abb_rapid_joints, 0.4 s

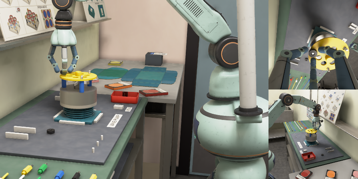R joints -14 32 73 -2 67 -159, 562 142 190, 0 0 -100, -99 10 0, 34, tips 0 -25 147, 21 13 146, -22 13 147. Torso joints 286. Base. Camera 67 1431 465, 17 -95 -24, -98 -18 3
MoveAbsJ [-14.2,32.3,73.1,-2.0,67.4,-159.3], vmax, fine, tool0;
g_MoveTo 33.9;
Set_thumb [0.0,-25.3,146.5];
Set_index [21.2,12.5,146.3];
Set_middle [-21.5,12.7,146.5];
Set_torso [285.9];
Set_base [0.0,0.0,0.0];

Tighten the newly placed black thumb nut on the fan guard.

MoveAbsJ [-14.2,32.3,73.0,-2.0,67.5,-170.2], vmax, fine, tool0;
g_MoveTo 33.8;
Set_thumb [0.0,-25.6,146.5];
Set_index [21.3,12.3,146.2];
Set_middle [-21.7,13.2,146.5];
Set_base [-0.2,-0.2,0.0];
